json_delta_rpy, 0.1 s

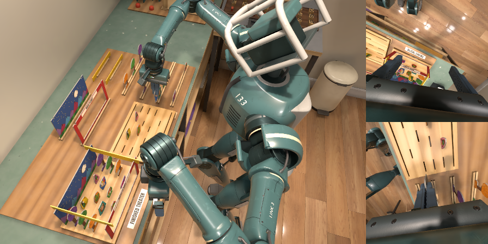R 406 -180 152, -1 0 -100, 97 -25 0, 2. L 350 327 328, 0 0 -100, 0 100 0, 110. Base. Camera 314 617 1046, -2 -58 -81, -100 -1 4

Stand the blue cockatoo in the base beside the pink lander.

{"right": {"position": {"x": 12.6, "y": 18.0, "z": 1.6}, "grip": 0.00}}
